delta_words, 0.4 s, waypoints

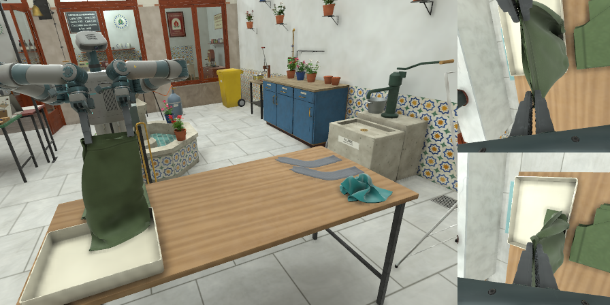R -553 312 948, 16 91 -39, -32 42 85, 6. L -411 312 1002, 14 91 -39, -32 42 85, 6. Base. Camera 728, -3 39 92, 100 7 0

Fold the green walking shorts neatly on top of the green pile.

R left 15 down 14 away 36 tipaway 4 tipleft 1 open 1 L left 12 down 14 away 37 tipaway 3 tipleft 1 open 1 B500500500
